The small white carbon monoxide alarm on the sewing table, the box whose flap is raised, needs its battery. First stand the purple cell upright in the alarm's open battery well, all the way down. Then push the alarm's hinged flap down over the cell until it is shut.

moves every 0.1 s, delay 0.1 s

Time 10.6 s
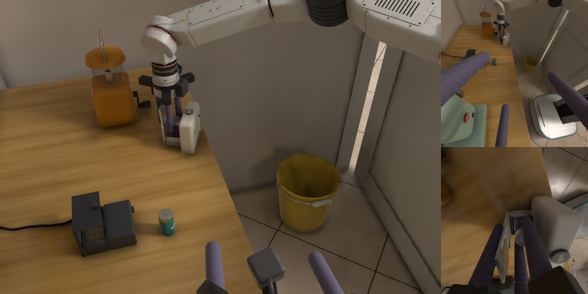C540 R465681482500600496582503558038e560588475 L512609319494544589593470521116e605544241

hold
R502499499
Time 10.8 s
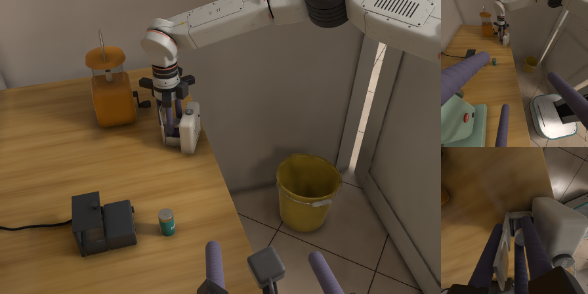C540 R465682482500600496582503558038e560588475 L512609319494544589593470521116e605544241

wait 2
R502499499501500500513
hold
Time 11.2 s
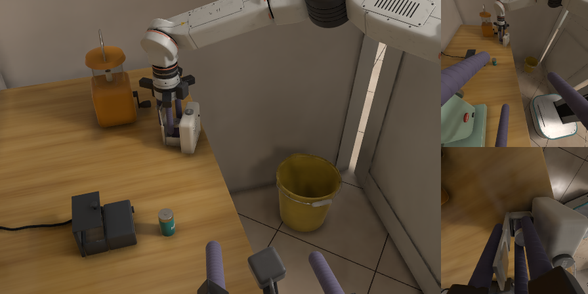C540 R465682482499600496582503558038e560588475 L512609319494544589593470521116e605544241

hold
hold
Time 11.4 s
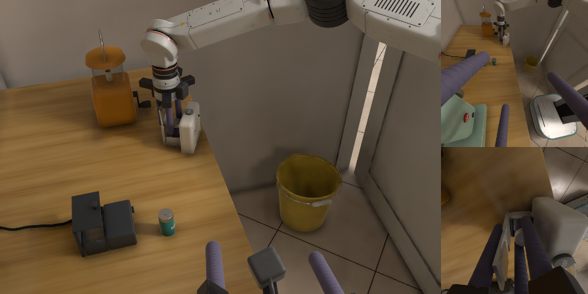C540 R465682482500600497582502558040e560588475 L512609319494544589593470521116e605544241

hold
hold
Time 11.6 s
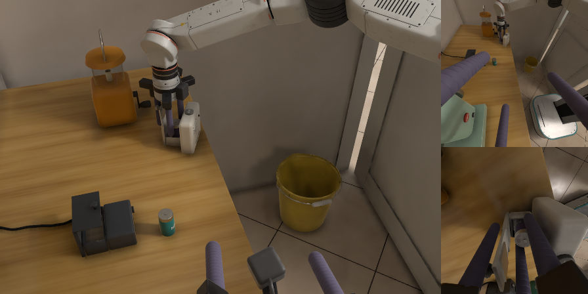C540 R465683482500600497582502558051e560588475 L512609319494544589593470521116e605544241

R501492500
R501481501
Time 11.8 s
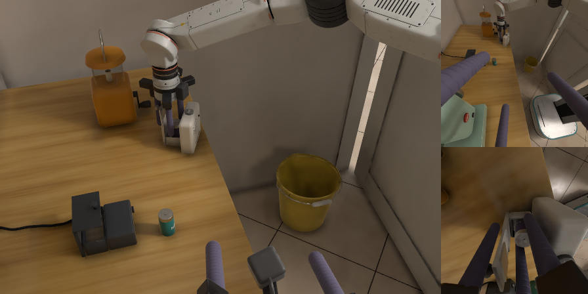C540 R465682482500600497582502558051e560588475 L512609319494544589593470521116e605544241

R500472501
R500467501
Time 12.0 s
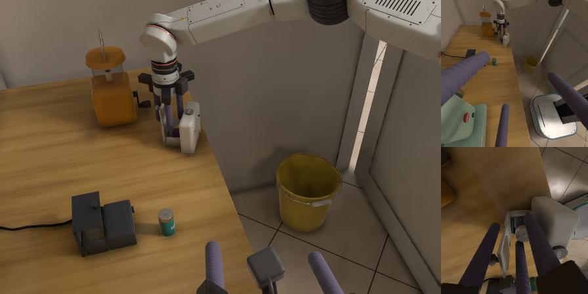C540 R465678483499600497581502558051e560587475 L512609319494544589593470521116e605544241

R500464502
R500463503
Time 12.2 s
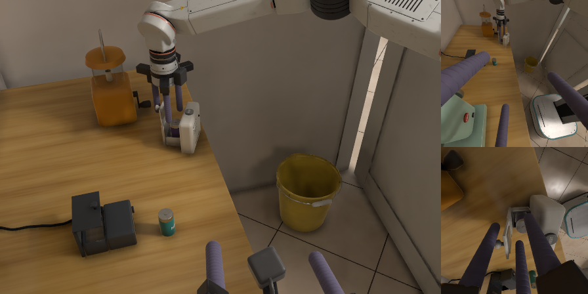C540 R465670483499600497582503558051e561584475 L512609319494544589593470521116e605544241

R495467505500500502500
R485477509501500505500
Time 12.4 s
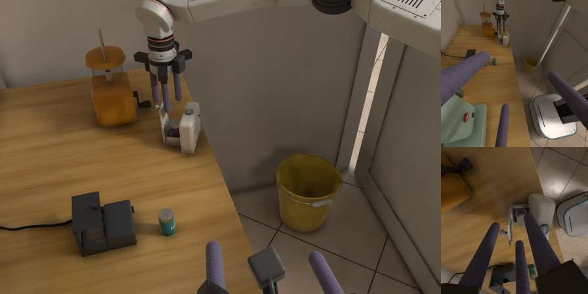C540 R464663484499600497581503558051e562581476 L512609319494544589593470521116e605544241

R480489512502501508460
R480500512502501508460
